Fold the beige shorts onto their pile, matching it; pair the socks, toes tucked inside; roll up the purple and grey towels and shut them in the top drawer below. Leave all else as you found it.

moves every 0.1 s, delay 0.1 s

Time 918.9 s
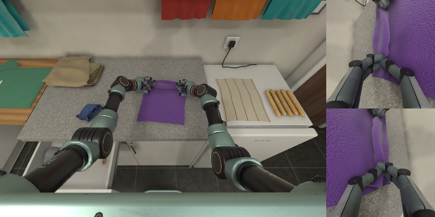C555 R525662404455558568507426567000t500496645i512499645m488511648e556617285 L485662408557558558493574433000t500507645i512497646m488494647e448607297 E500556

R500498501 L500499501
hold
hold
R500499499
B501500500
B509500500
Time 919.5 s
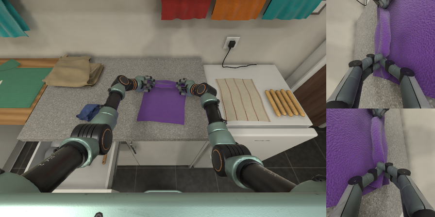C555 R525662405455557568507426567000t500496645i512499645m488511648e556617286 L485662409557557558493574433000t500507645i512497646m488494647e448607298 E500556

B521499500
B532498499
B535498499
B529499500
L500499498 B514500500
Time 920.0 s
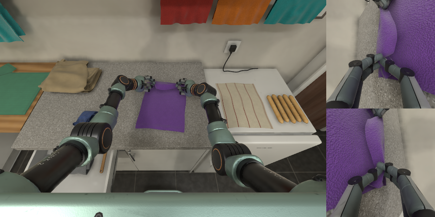C555 R525663404455558568507426567000t500496645i512499645m488511648e556617284 L485663408557558558493574433000t500507645i512497646m488494647e448606296 E500556

hold
Rt500515492i500492496m500484493 Lt500482491i500512494m500515493
Rt500514493i500493497m500485494
Lt500485492i500509495m500513494
R501503506500500500500i500493496
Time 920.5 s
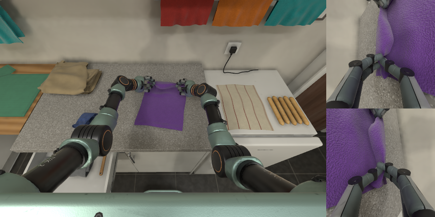C555 R525661406455557569507426566000t500496645i512499645m488511648e556617287 L485661410557557559493575434000t500507646i512497646m488494647e448607299 E500556

hold
hold
hold
hold
hold
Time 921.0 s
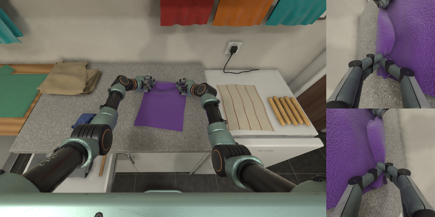C555 R525662405455557569507426566000t500496645i512499645m488511648e556617286 L485662409557557559493574433000t500507645i512497646m488493647e448607298 E500556

hold
hold
hold
hold
R500496498 L500496497
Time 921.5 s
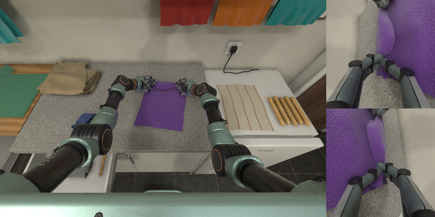C555 R525662405455557569507426566000t500496645i512499645m488511648e556617285 L485662409557557558493574433000t500507645i512497646m488493647e448607297 E500556

R500495499 L500495498
R500494500 L500494500
R501493502 L500493502
R501494504 L501493504
R501496505 L501495505
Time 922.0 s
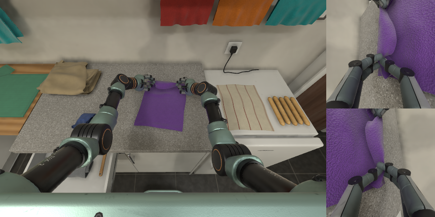C555 R526660406455557569507426566000t500496645i512499645m488511648e556616286 L485660410557558558493574433000t500507645i512497646m488493647e448606298 E500556

R501498506 L501497505
R501498506 L500499505
R501498506 L500499506
R500498506 L500498505
R500498505 L501498503
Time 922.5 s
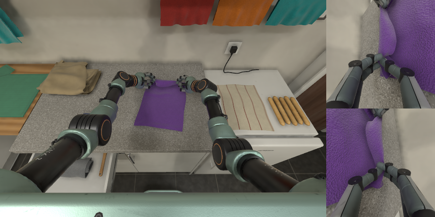C555 R526659410455557569507426566000t500496645i512499645m488511648e556614290 L485659414557557558493574433000t500506645i512497646m488493647e448600304 E500556

R500499502 L500498501
L500497500
hold
hold
hold
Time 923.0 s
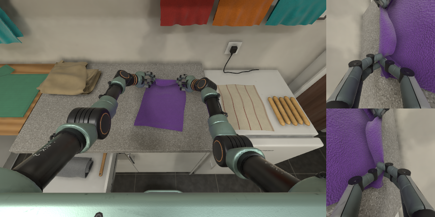C555 R526659411455557569507426566000t500496645i512499645m488511648e556613291 L485660415557557558493574433000t500506645i512497646m488493647e448597306 E500556

hold
hold
R500498499 L500498496
hold
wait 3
Rt500510494i500496498m500488495 L500497497t500488494i500507497m500510495
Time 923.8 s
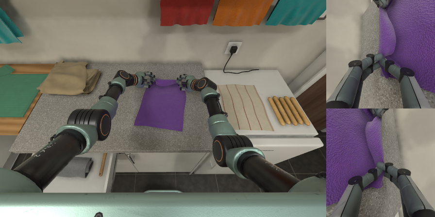C555 R526659411455557569507426566000t500496645i512499645m488511648e556613291 L485660415557557558493574433000t500506645i512497646m488493647e448598305 E500556

R500498499t500497498i500509500m500499497 L500496497t500501497i500495499m500498498
R500497499t500482500i500517501m500511499 Lt500516500i500481501m500485500
R500497498t500479501i500522502m500516500 L500497498t500521501i500478501m500480500
R500497498t500477501i500526502m500516500 L500496498t500520501i500478501m500480500
R500497498t500488500i500516501m500509500 Lt500510500i500489500m500489500
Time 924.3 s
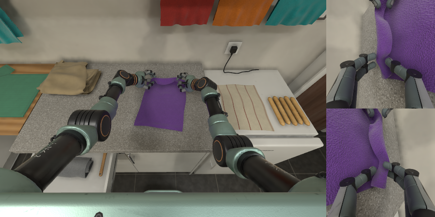C555 R526659411455557569507426566030t500476645i512520646m488524647e557613291 L485659415557557558493574433032t500525646i512476647m488476647e448598305 E500556

Rt500496500i500507500m500503500 L500497497t500503500i500497500m500497500
R500497499 L500496497
R500496499i500499500m500499500 L500495497
hold
R500496498 L500495498
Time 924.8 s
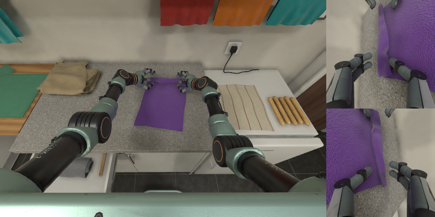C555 R526658411455557569507426566038t500472645i512527646m488527647e557613291 L485658415557557558493574433038t500528646i512473647m488473647e448600304 E500556

R500496498 L500496498
L500495498
R500497499
R500497499 L500497497
hold
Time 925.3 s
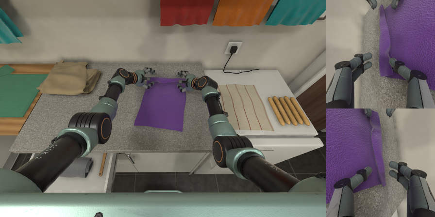C555 R526657411455557569507426567038t500472645i512527646m488527647e556613291 L485657415557557558493574433038t500528646i512473647m488473647e448600304 E500556

hold
hold
R500495496 L500494496
R499491493 L500490493
R499488489498500500500 L500488488498500500500
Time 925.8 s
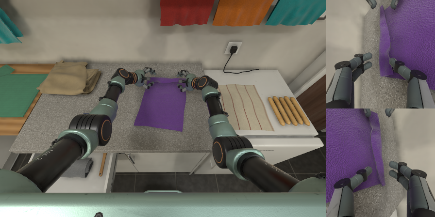C555 R526655410455557569507426567038t500472645i512527646m488527647e556614289 L485655413557558558493574433038t500528646i512473647m488473647e448603301 E500556

R498487486496500500500 L499487485496499501500
R498488485494500500500 L498487483494499501500
R497489484492499500500 L498488482492499501500
R497490484491499500500 L497490482492499501500
R497490484491499500500 L497491481492498501500
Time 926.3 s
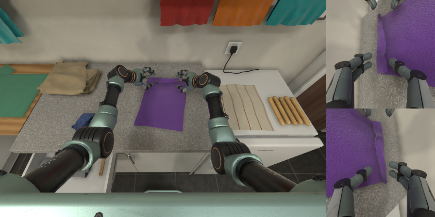C555 R525650402455565561506434575038t500472645i512527646m488527647e555616287 L484649406555565553494566425038t500528646i512473647m488473647e449609295 E500556

R497492483491500501500 L497493481491499501500
R497493483491500501500 L498493482490500501500
R498494483490500501500 L498494483490500501500
R498495483489500501500 L498495483489500501500
R498496483489500501500 L498495483489500501500
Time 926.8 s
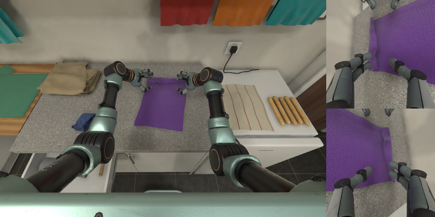C555 R524647394454574549507448585038t500472645i512527646m488527647e554617286 L483647396553574541494552415038t500528646i512473647m488473647e450611293 E500556

R498496484490499501500 L498495484490500501500
R498496486492499501500 L499497486492501501500
R499498490494500500500 L499498490494501501500
R499499494 L500498495
hold
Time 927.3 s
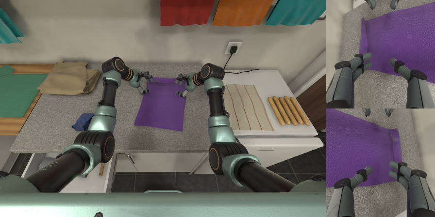C555 R523646388453579539507459591038t500472645i512527646m488527647e553616286 L482646391552579531493541409038t500528646i512473647m488473647e450611293 E500556

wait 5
L500500500
hold
L500499499
hold
hold
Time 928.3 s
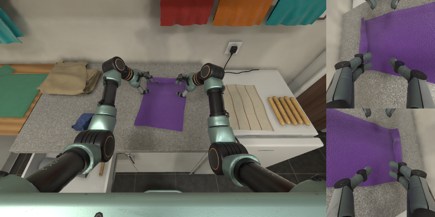C555 R523646388453579539507459591038t500472645i512527646m488527647e553616286 L483646391552579531493541409038t500528646i512473647m488473647e450610293 E500556

B496501500
B485502500
B473504499
B469504499
B478503499
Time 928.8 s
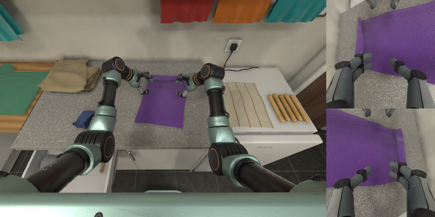C555 R523646387453579539507459591038t500472645i512527646m488527647e553616285 L483646390552579531493541409038t500528646i512473647m488473647e450611292 E500556

hold
hold
hold
hold
hold
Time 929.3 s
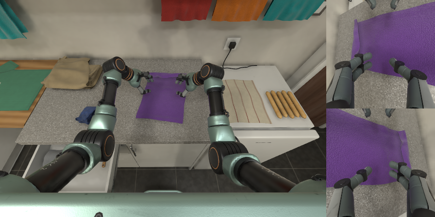C555 R523647387453579539507460591038t500472645i512527646m488527647e553616285 L483647390552579531493540409038t500528646i512473647m488473647e450610292 E500556

hold
hold
R500499499
hold
hold
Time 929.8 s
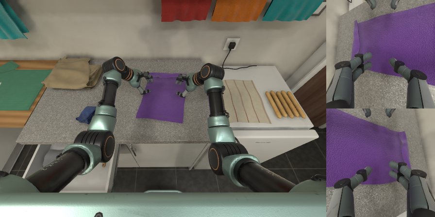C555 R523646388453579539507459591038t500472645i512527646m488527647e553616287 L483646391552579531493541409038t500528646i512473647m488473647e450610294 E500556

R499500493499500500500 L499500493499500500500
R497499484 L498499484
R496499476498500500500 L497499476498500500500
R495501472496501501500 L497500472496501500500
R495503472495500502500 L497502472496501500500
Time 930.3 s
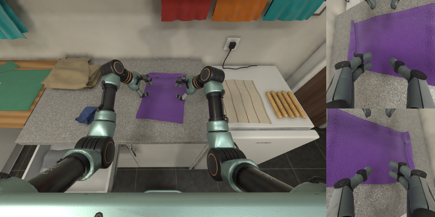C555 R522647380453580537508462592038t500472645i512527646m488527647e551619281 L482647383552580528492538408038t500528646i512473647m488473647e450615288 E500556

R495504473495499503500 L497504474496501500500
R496503473495498504500 L497504474495501501500
R496504472494498504500 L497503473495501501500
R497504472494497504500 L498503473494500501500
R497504472493496503500 L498504475493499502500
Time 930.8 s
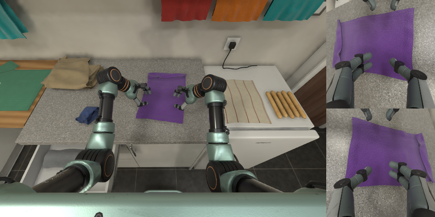C555 R519649366447580528507472596038t500472645i512527646m488527647e551623272 L480649369552583521491530405038t500528646i512473647m488473647e450620280 E500556

R497504473493496503500 L497505476493499502500
R497506474493496503500 L497506477492499502500
R497507474493495502500 L497506478492499503500
R498508475493495502500 L498507479491499503500
R498511480494496501500 L499512481493499503500
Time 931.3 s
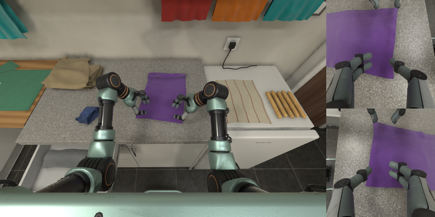C555 R518653352442580513500484599038t500472645i512527646m488527647e552625267 L479653358548587510492515401038t500528646i512473647m488473647e451622275 E500556

R500515485496498500500 L500515486495500502500
R499515491 L500515491
R500513495 L500512496
R500507498 L500507498
L500502499
